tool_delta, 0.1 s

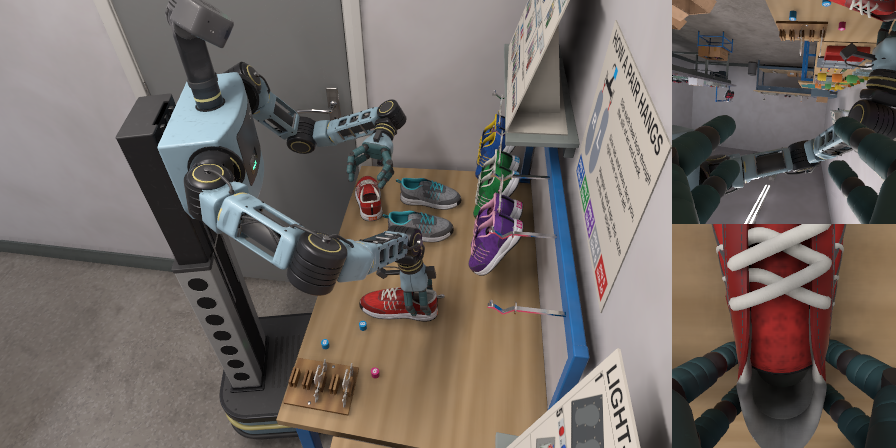R 106 1007 778, 19 98 -4, 22 0 98, 51, tips 18 -35 130, 19 33 131, -19 31 130, -19 -33 130. L -11 777 1022, -40 28 -87, 92 8 -39, 68, tips 18 43 131, 19 -42 131, -19 -42 131, -19 42 131. Base. Camera 1835, -8 67 73, 99 12 0

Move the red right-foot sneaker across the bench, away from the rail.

R500500500500500500532t501486500i500516500m500518500r500484500 L500500500500500500500t500500500i500499500m500500500r500500500 B500500500
